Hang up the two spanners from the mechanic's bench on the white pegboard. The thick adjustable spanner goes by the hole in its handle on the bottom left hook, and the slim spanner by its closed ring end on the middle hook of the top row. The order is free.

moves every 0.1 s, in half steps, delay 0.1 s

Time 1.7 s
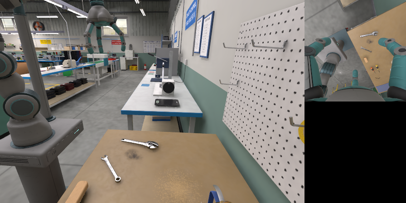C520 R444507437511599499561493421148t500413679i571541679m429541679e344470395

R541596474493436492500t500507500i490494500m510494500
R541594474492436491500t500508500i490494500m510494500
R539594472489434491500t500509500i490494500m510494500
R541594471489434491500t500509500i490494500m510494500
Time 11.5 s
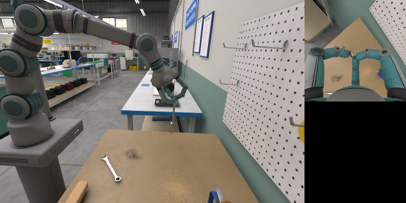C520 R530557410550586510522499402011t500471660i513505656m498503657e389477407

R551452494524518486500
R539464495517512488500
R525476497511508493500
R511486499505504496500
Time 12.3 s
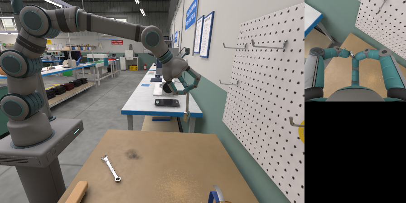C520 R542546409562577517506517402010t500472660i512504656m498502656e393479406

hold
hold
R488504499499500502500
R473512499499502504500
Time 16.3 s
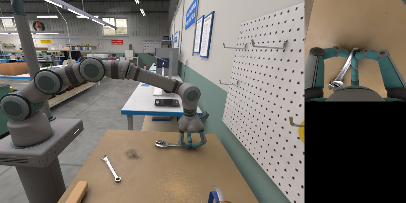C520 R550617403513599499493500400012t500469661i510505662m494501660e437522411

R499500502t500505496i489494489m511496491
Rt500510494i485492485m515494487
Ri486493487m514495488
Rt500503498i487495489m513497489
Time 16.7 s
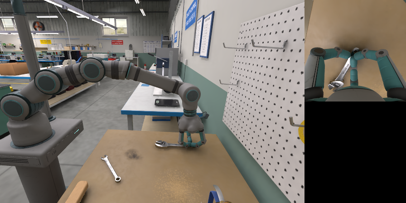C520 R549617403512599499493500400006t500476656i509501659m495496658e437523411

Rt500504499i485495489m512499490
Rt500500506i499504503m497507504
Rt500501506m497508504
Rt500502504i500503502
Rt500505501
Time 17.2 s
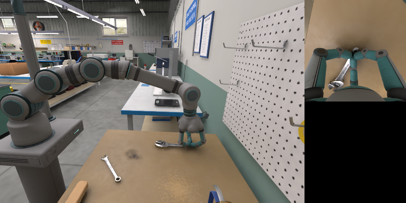C520 R550617403512599499493500400006t500478660i509503661m493499660e437522411

Rt500506500
Rt500505500
Rt500505500
R500500500t500496500i510506499m488509500
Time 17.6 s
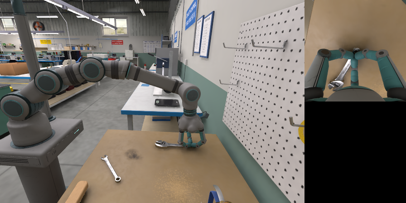C520 R550617403512599499493500400003t500485661i509504662m492501660e437522411

R500494500t500484501i521512500m475516500
R497484500t500483501i519512500m473517499
R490472500t500489500i511507500m483511500
R479470501500500497500t500496499m497502501
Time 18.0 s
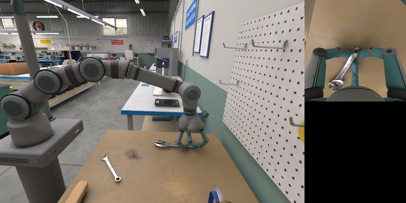C520 R549615403512599499493500400039t500472662i525513661m472515660e436522411

R458476502m504498501
R438484505501500496500m505497501
R429488506501502496500i499500500m504498500
R431490504501502496500
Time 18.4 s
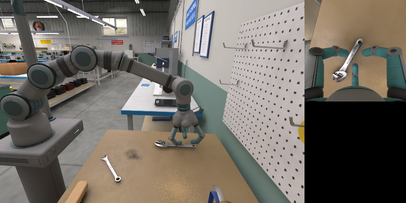C520 R541610403515599499493500400046t500468661i529516661m470517661e428509411

R448494502500500497500
R468496503m501500500
R486500502
hold
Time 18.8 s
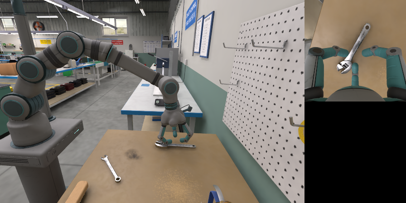C520 R529609404518598499492501400044t500468661i528516661m472516661e418498410

hold
hold
hold
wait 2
R498506499500500503500
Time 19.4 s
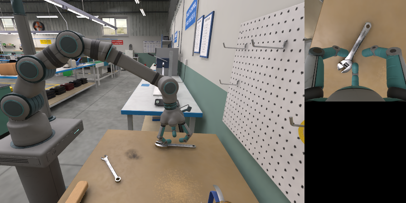C520 R529609404517598499492501400044t500468661i528516661m472516661e418498410

R498516499501500508500
R500526497501500516500
R500532497501500518500
R500532497502500517500
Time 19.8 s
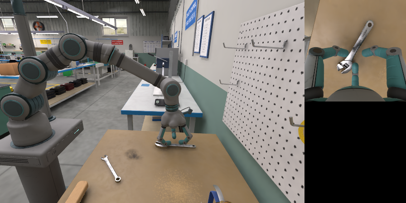C520 R529613404509600500492500400044t500468661i528516661m472516661e424504410

R500528500500500513500
R500520500499500507500
R499520502501500506500
R500514500m499499501
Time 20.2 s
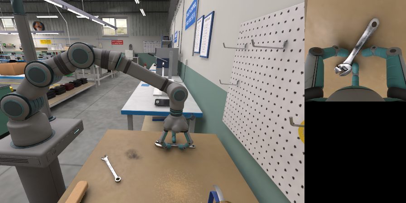C520 R528619403501600500492500400044t500468661i528516661m473517660e428510411

R500508500
Ri497499499m502498499
Rt500502499i494497497m506496497
Rt500505497i493496496m507496496
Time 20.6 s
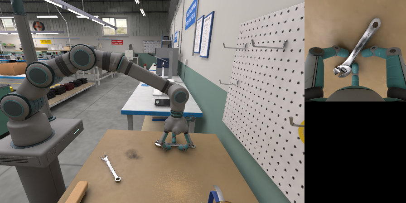C520 R529619403500600500492500400042t500469660i526515660m474516660e429510411

Rt500503499i497498499m503498499
Rt500503502i499499503m501499503
Rt500497503i499500503
Ri498499502m501498502
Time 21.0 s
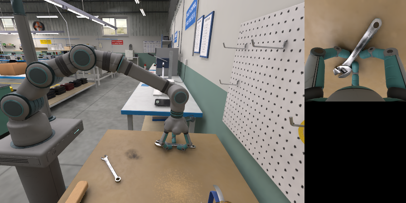C520 R528619404500600500492500400032t500472659i521512659m479513659e429510411

Ri497498501m503498501
Ri497498501m503498501
Ri497498501m503498501
Ri496498501m504498501
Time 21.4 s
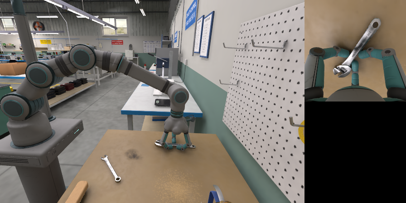C520 R529619403500600500492500400029t500470660i518510660m481511660e429510410

hold
Ri496498500m504498500
Rt500496501i496497500m504498500
Rm504497501
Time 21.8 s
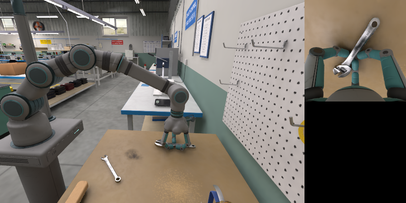C520 R529619403500600500492500400022t500469660i513508660m486509660e429510410

Ri496497501m503497501
Ri496498500m504497500
Ri496498500m504497500
Ri496497500m504497500
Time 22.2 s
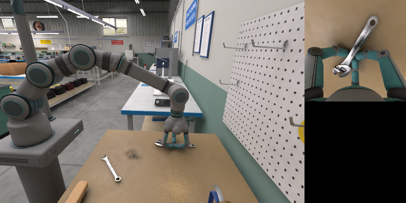C520 R529619403500600500492500400017t500467660i509506660m490506660e429510410

Ri496497500m504498500
Rt500501500i498499498m502499498
Rt500506498i493497494m507496494
Rt500510495i488494488m512493488
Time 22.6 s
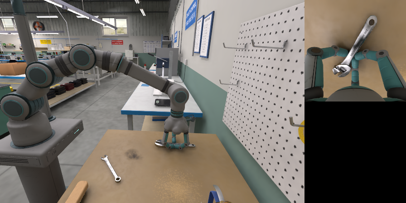C520 R529619403500600500492500400016t500467661i508504661m491505661e429510410

Rt500510495i486493487m514492487
Ri486493488m514492488
Rm512493490
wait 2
R497500500498500496500
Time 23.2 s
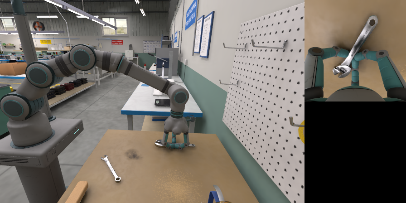C520 R529620403500600500492500400012t500469659i507504659m493504659e429510410

R497492500499500492500
R497480500498500486500
R498466499498500480500
R500448500498500480500t500509495
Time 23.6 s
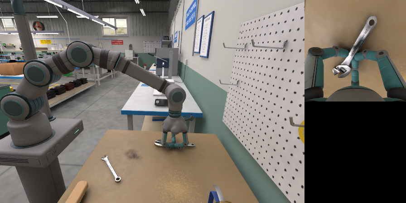C520 R528618403506600500492500400012t500469660i507504659m493504659e425506410

R499434502498500483500
R502414501500498487500
R502404501502498491500
R503396502502498491500
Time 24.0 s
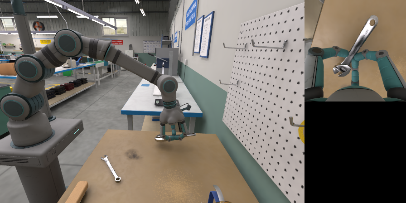C520 R529605404519598499493500400012t500469660i507503659m493504659e416496410

R502394507501496488500
R500390513505494481500
R498390516507494475500
R499390517508494471500
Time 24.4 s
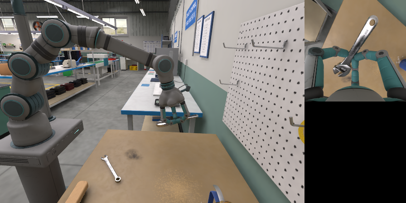C520 R529579406532595502496504400012t500469660i507503659m493504659e401484409

R502394517508494471500
R514406511508496473500
R526418505510496475500
R540434501510496477500
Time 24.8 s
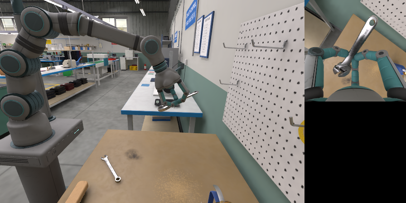C520 R531559409549587508501509400012t500469660i507503659m493504659e392479408

R546444496510498480500
R539464495507498488500
R526474495505498491500
R511488499
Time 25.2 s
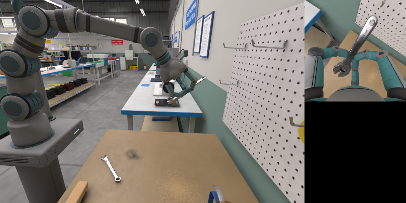C520 R540547409560578515505515401012t500469660i507503659m493504659e392479406

hold
R500496500501500498500
hold
hold
